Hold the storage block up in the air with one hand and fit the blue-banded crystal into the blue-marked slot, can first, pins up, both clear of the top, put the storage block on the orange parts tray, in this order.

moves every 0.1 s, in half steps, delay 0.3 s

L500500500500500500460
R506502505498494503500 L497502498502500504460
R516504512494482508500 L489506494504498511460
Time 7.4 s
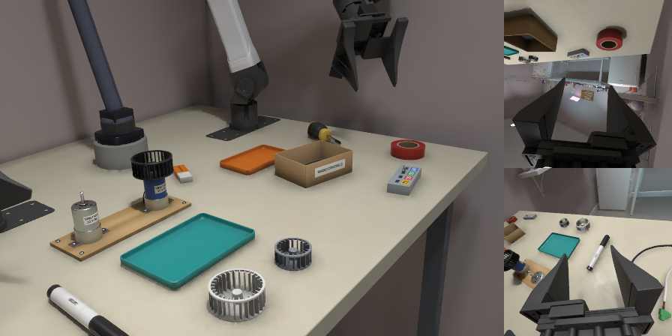C521 R436554361592537487485503401075 L555556479515563424598501521075

R528504519486468512500 L484508491508496516467
R541504525476454515500 L482504487510494517500
R550504530468448516500 L482502484511494518500
R554504528461444516500 L481502486511494518500
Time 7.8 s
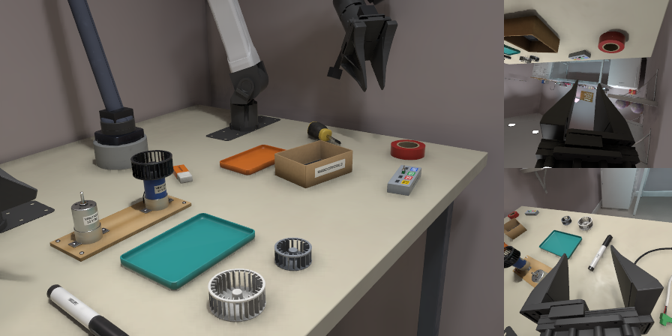C521 R438555363592539493492501400075 L553557478513565425598506521022

R554504528459446512500 L481504486514494518500
R554504528460446510500 L480502487514492518500
R555504531460446507500 L479500484515492516500
R557502530458446503500 L479500484514492515500
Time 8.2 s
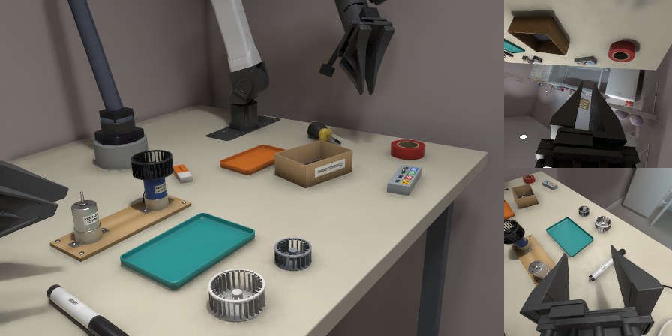C521 R448555369586548515528479406075 L549557475507570429596516525018

R559504531457446501500 L478502483514492515500
R557504530457448498500 L479502484515492516500
R559504529456448495500 L479502484516492515500
R559504529457448491500 L479502484518490513500
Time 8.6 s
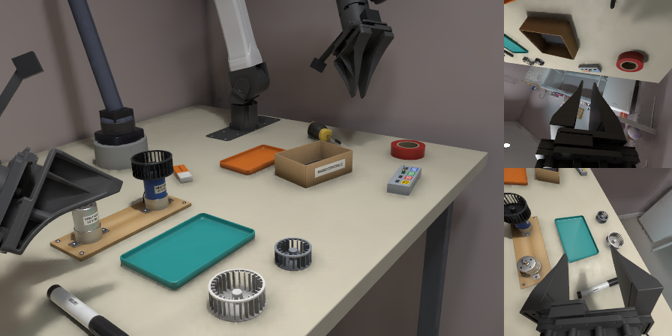C521 R459555376576557531559458431075 L544558472501576435592524530018

R561504528457448488500 L476502485518490513500
R561504528458448486500 L476502485518490513500
R563504529458450483500 L478502483519490512500
R567504530458448483500 L478502483519490512500
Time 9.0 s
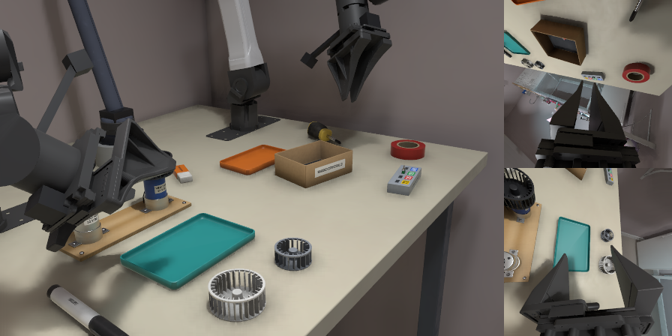C521 R470556382567563540575441469075 L539558469497582443588530538018

R567504530459448482500 L476502482518490509500
R570506530460448477500 L475502484518490509500
R566506532462450477500 L475504484520490507500
R568506533462450477500 L475504484520490507500
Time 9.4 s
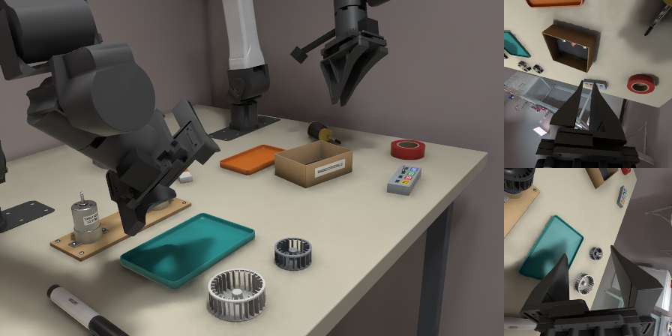C521 R480556388560567543572431507075 L535558467493587451583532545018

R569504534462452474500 L473504482521490506500
R570504537461450471500 L473502482522490504500
R571506535463450470500 L474502481522490504500
R574506535464452471500 L476502482520488503500
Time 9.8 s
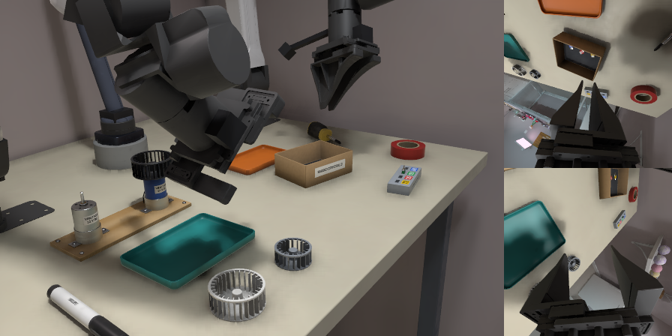C521 R494556396555570546548429551075 L529559463490592462578531555018

R575506536464452468500 L474504481520488500500
R576506539465452467500 L473504482521490498500
R575512541467452468500 L476504482521490498500
R573520542469450472500 L478504483520490497500
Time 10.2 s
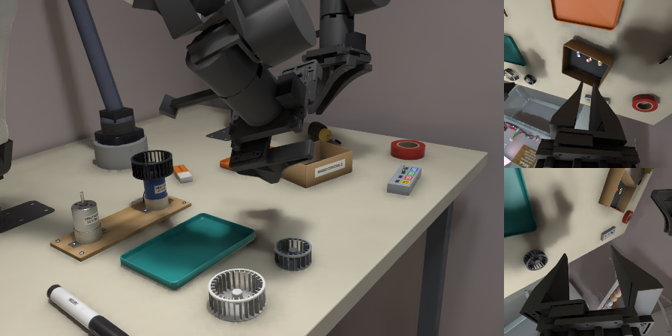C521 R507557403553570548512438578075 L523560460490596474573525564018

R573530542468450473500 L481504486515492496500
R575538543468450473500 L486502489511494496500
R577546545469450475500 L493500492507496498500
R575552543470450477500 L498500496
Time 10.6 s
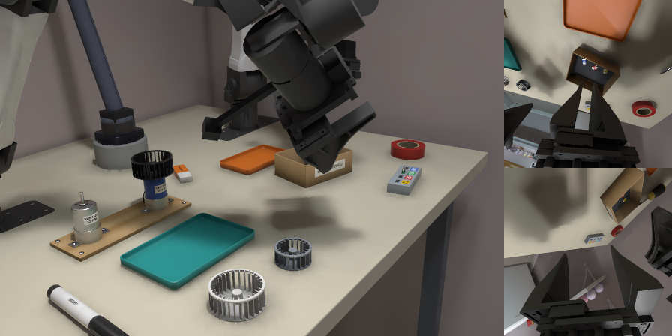C521 R521558412551569551473457586075 L518560457492599486569516571018

R569552539471452479500
R557548535474458481500
R543540529481466486500
R530534523486476492500
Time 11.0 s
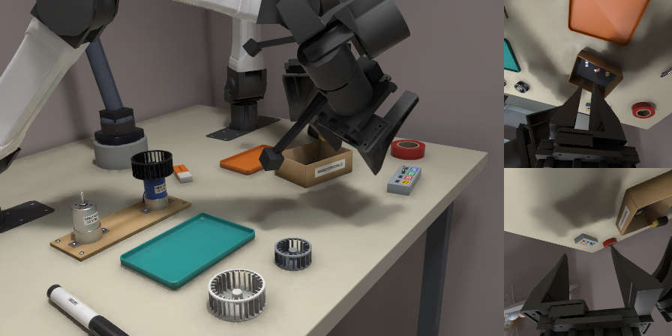C521 R536566420547571553439483577075 L516560455493599488568514572018

R516526512491486496500
hold
hold
R503518502
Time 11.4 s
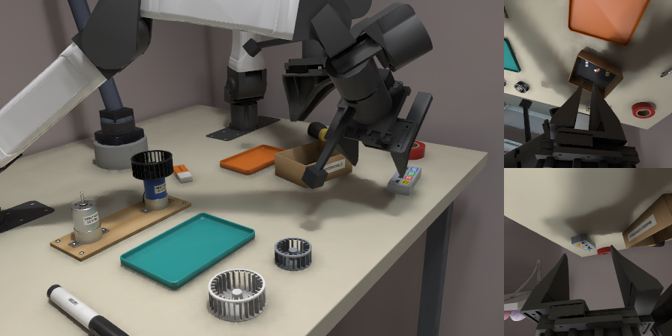C521 R544571425544572554423499564075 L516560455493599488568514572018

R513530510502506501500
R524542521504512501500
R530550530503512502500
R527558535500508507500
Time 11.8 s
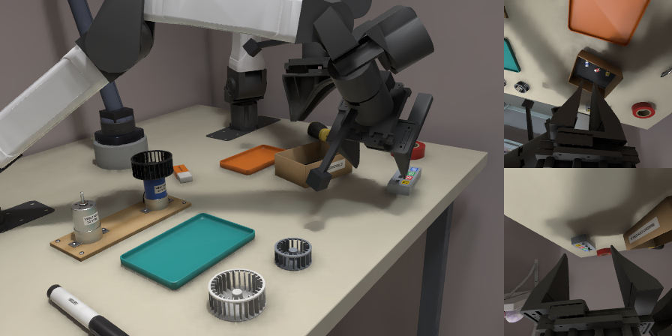C521 R545571425544572554422499563075 L516560455493599488568514572018

R523554530
R517540520499500502500
R504522511497498500500
R497510508493498502460
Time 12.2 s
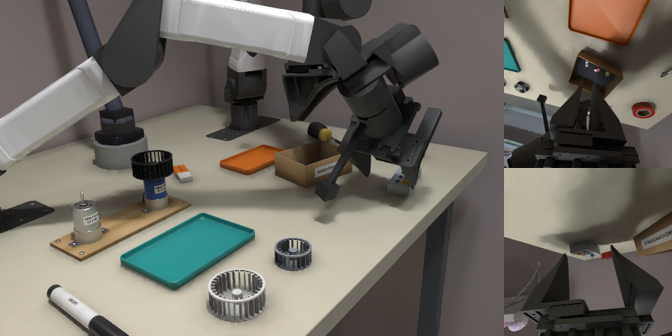C521 R550578431547571553426498568075 L516560455493599488568514572018

R495510506493498502460
R498510506496498502460
R499512504498498503460
R499510504499500502465
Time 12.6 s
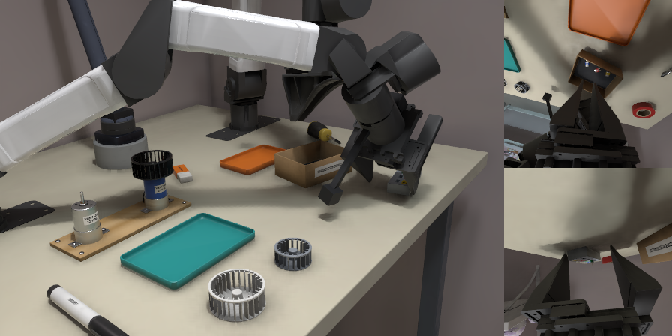C521 R551580432546572552426499567062 L516560455493599488568514572018

hold
hold
R495510504498498503500
hold
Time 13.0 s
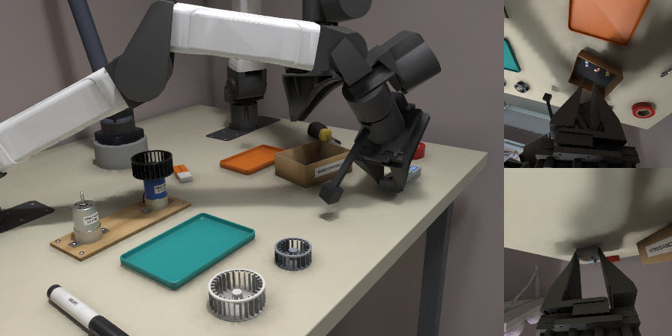C521 R552580433546572552426499567034 L516560455493599488568514572018

hold
hold
R496474502500508497500 L501500498
R490440500499518494500 L501498498500500500500
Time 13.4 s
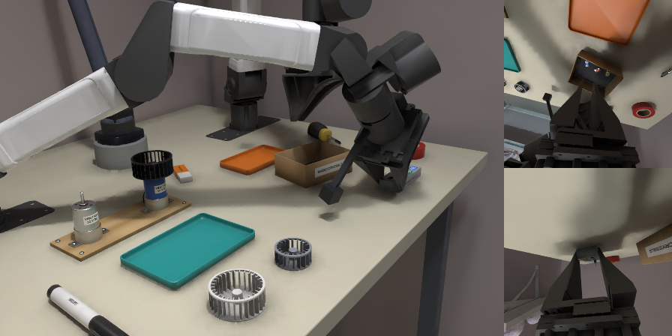C521 R551580433546572552426499567034 L516560455493599488568514572018

R476412495501528496500
R474396491502532494500
R471406489500534497500
R467430488500534503500
R466452489501534506500
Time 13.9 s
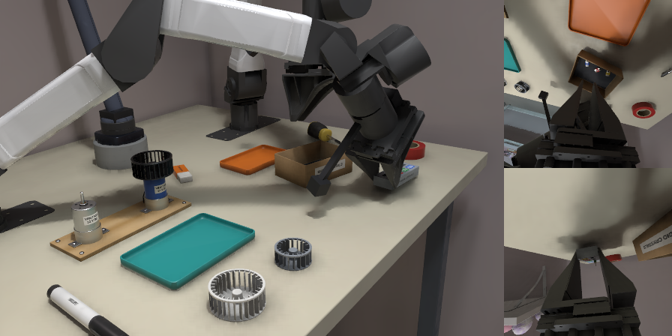C521 R548577432549574547433497575034 L517560455493599488568514572018

R466464489501536508500
R470466490501536508500
R468464489501536506500
R466462489499536504500
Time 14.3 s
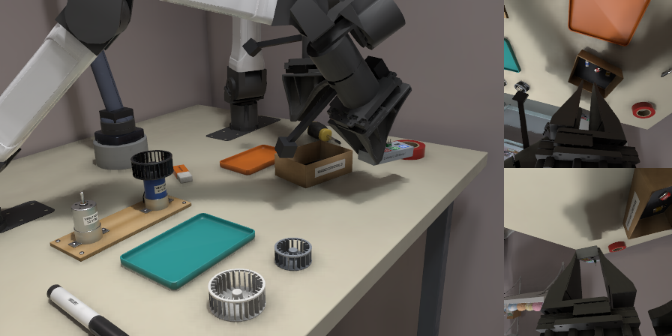C521 R542567429554576536450495586034 L516560455493599488568514572018

R466462489500536503500
R468462489502536501500
R465466487502536501500
R465468487500538500500
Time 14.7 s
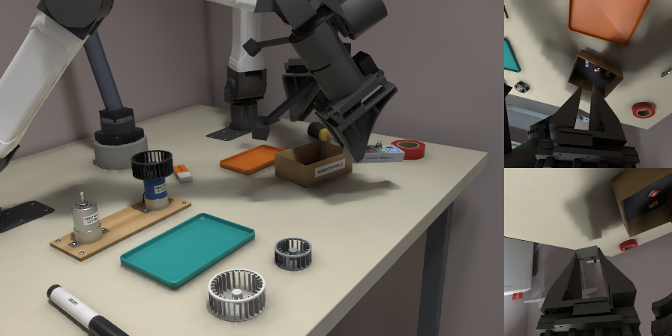C521 R535565426555581523473492596034 L516560455493599488568514572018

R462470487500538500500
R462470487500536500500
R461472489498538499500
R462472487498538499500
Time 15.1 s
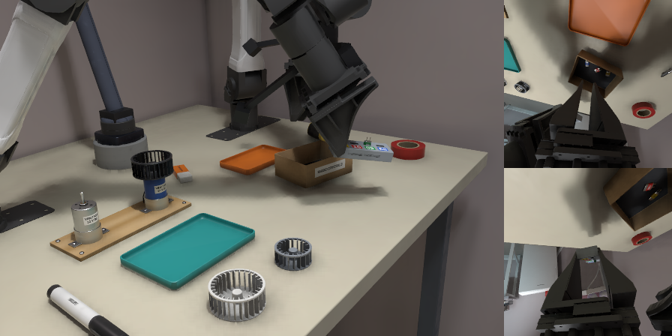C521 R527561423555583508501491600034 L516560455493599488568514572018

R461474486498538499500
R459474485497538498500
R458476486495536496500
R460476487495536494500
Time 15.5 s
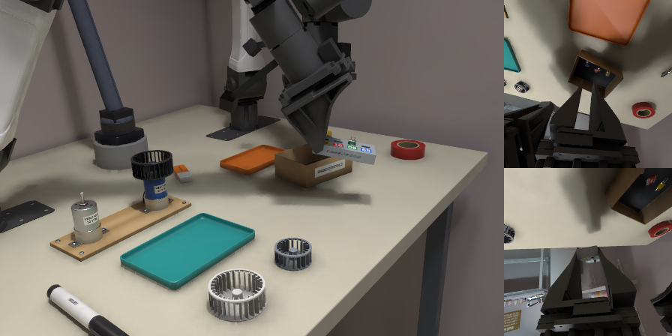C521 R520559421553584493526491596034 L516560455493599488568514572018

R460478487495538494500
R458480486495538494500
R458482483493536492500
R458482483490536493500
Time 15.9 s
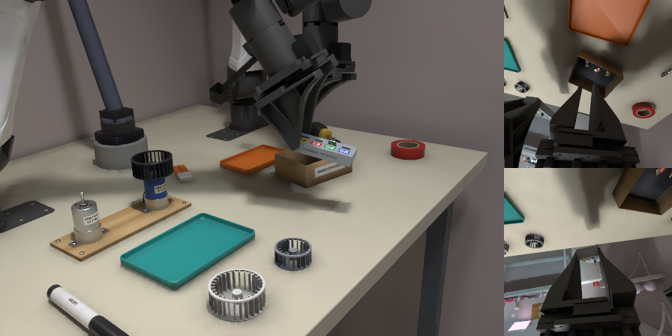C521 R514557418550584480546493589034 L516560455493599488568514572018

R458482483489536492500
R458484483487536490500
R454486481487536490500
R456486482486532489500
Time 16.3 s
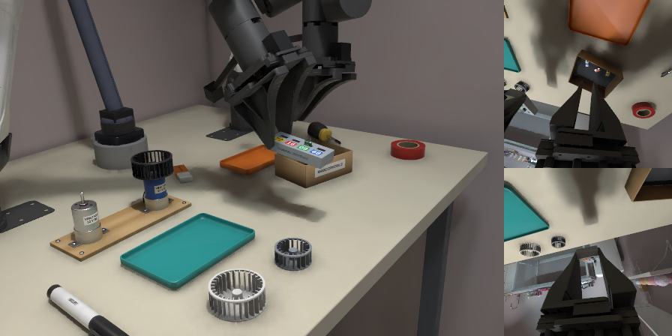C521 R505556415545582463568496573034 L516560455493599488568514572018

R459486482486528489500
R468486486489520492500
R477486488490514493500 L500500500
R486486492 L497506498506496499500
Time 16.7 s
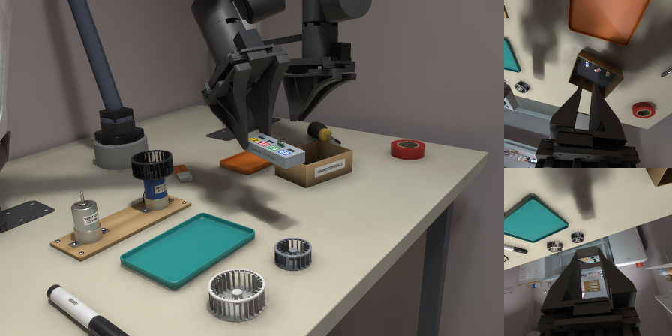C521 R497555412538576447583498556034 L516560455493599488568514572018

R491488496495504496500 L495516496514492501500
L490526493522486501500
L488530489522484501500
R498488496 L488530489520484500500
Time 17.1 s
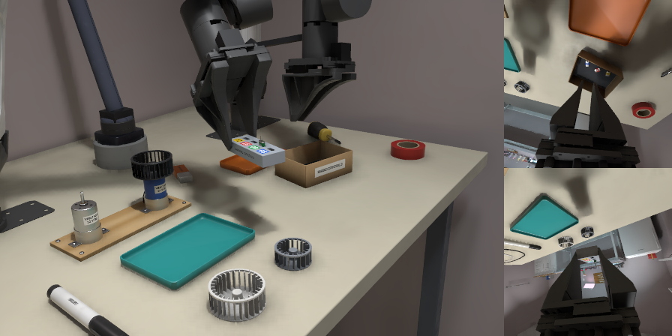C521 R493555410534572440588498547034 L516560455493599488567513573018

L492526491518486499500
L493520492517488498500
L495514494512492497500
L498510496
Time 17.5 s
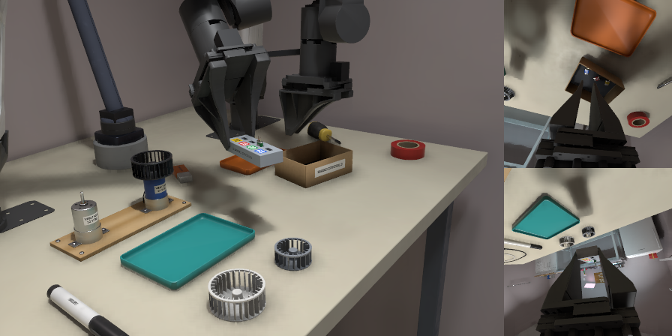C521 R492555410534572440588498547034 L514566454492600501560504580018

hold
hold
L505518496505500496500
L506534495506500492500
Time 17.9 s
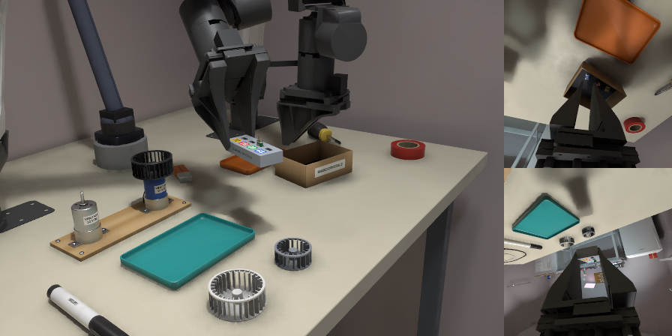C521 R492555410534572440588498547034 L513568453492599507555498584018

L505546496
L503550500502502497500
L500548503
L499542504
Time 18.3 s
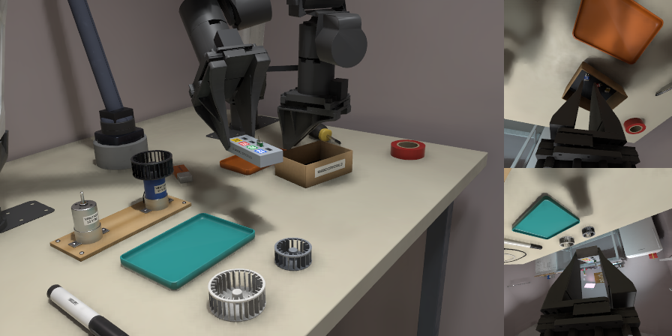C521 R492555410534572440588498547034 L513571452494599509555496584018

L499528504503500500500
L500518503
hold
hold
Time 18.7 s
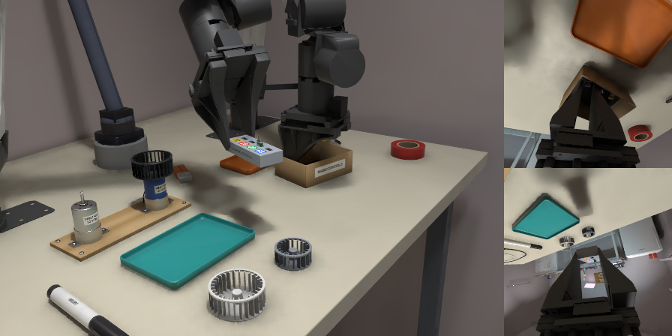C521 R492555410534572440588498547034 L513578452495600509555496583018

L503506502500500497500
L506504502498498493500
L503516502500500497500
L500522503503500500500
L500520500
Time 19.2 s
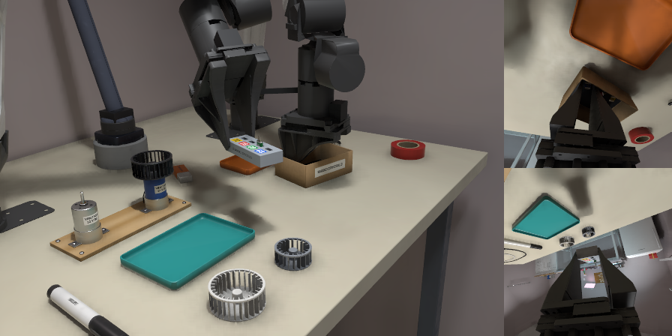C521 R492555410534572440588498547034 L514579452495600508555496584018

hold
hold
hold
L502494501500500500500
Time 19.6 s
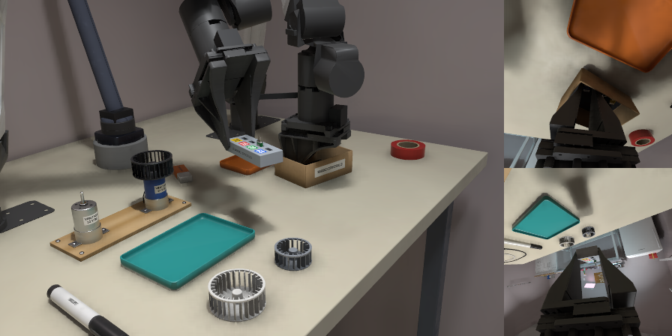C521 R492555410534572440588498547034 L514581452496600508555495584018

L506480499496500499500
L504480498494502501500
L505488496
L501502498496502502500
L499514502500502500500
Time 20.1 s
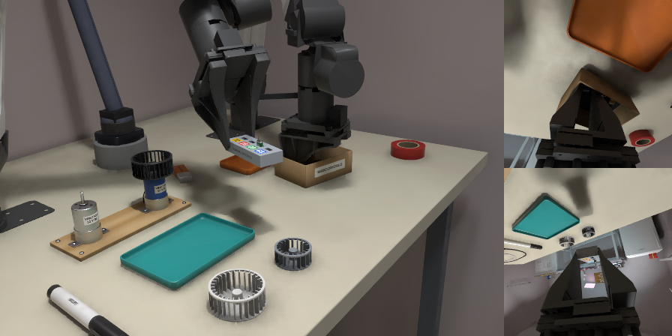C521 R492555410534572440588498547034 L514581452496600509555495584018

L498514503502500501500
hold
hold
L501496498498500499500
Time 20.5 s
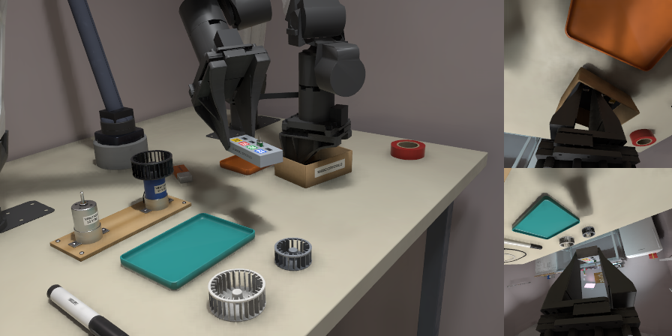C521 R492555410534572440588498547034 L514581452496600507556496583018

L502482494494500498500
L500478497
L496480499496500502500
L495494504500500503500
L493506502505500504500
L496510505506500505500
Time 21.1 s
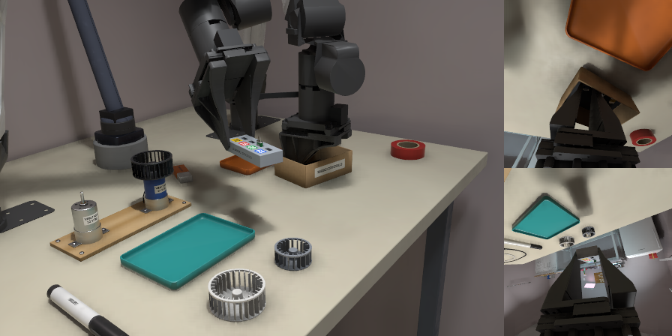C521 R492555410534572440588498547034 L514580452496600507556497583018

L496512505
L494508501505500504500
L494506501
hold
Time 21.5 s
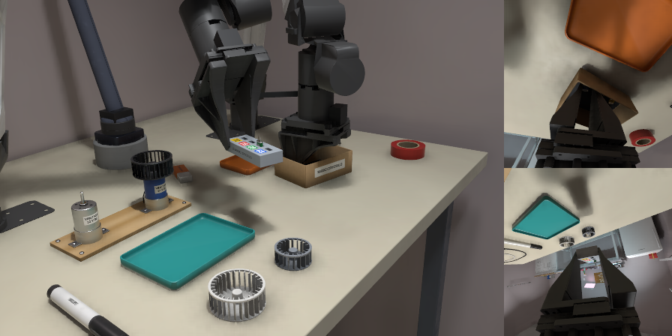C521 R492555410534572440588498547034 L514581453495599509556496583018

hold
L496506502502500504497
hold
L494506501503500502497
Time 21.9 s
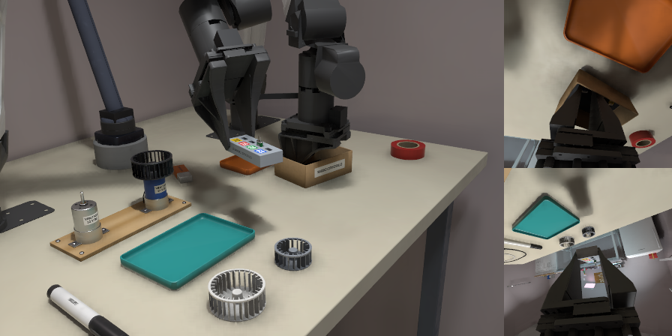C521 R492555410534572440588498547034 L513581453494599509556495583018

hold
L497506500502498504497
L497506500
hold
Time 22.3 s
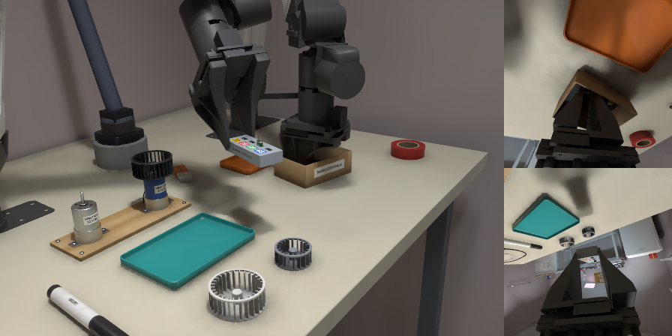C521 R492555410534572440588498547034 L513581453494599510556495583012

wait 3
R502490497 L500484500500500500500
R506492499 L503462500498500499500
R506492499500500497500 L504442498
R507492498 L503428492494500498500
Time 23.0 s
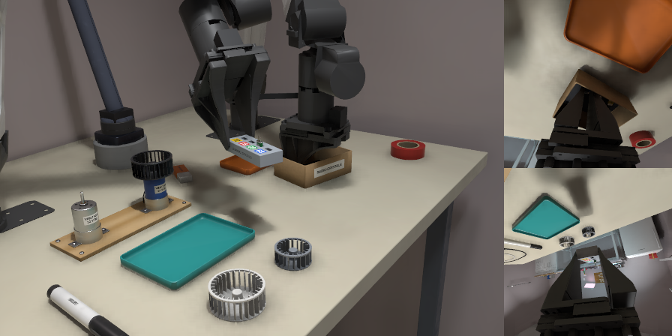C521 R492555410534572440588498547034 L513581453494599510556495583010

L503426482490492500500
L505438474488484503500
L507466458486476509500
L508486446484470515500
